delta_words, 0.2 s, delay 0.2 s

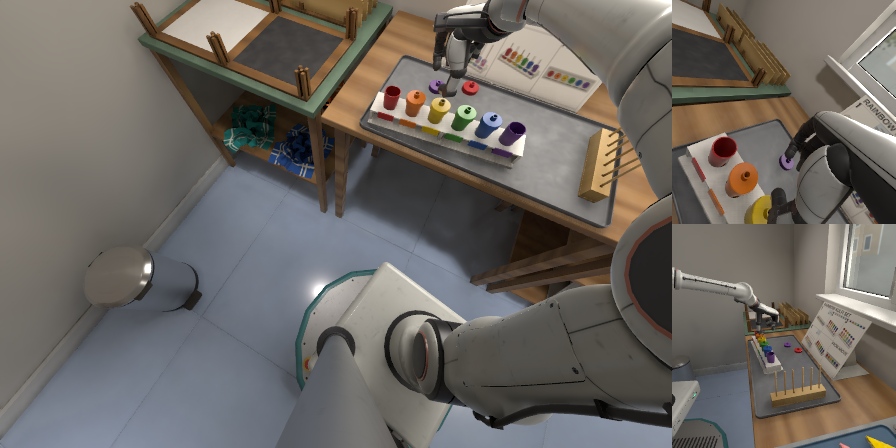R 253 432 553, 2 100 4, -2 -4 100, 34, tips 20 29 162, 22 105 163, 9 63 98, -14 58 87, -31 56 78. Base. Camera 550, 0 93 37, 100 0 0

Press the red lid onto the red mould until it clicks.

R right 77 down 1 away 51 tipnear 1 ccw 16t503499500i500500500m500499507r500500505l501498504 B500500500
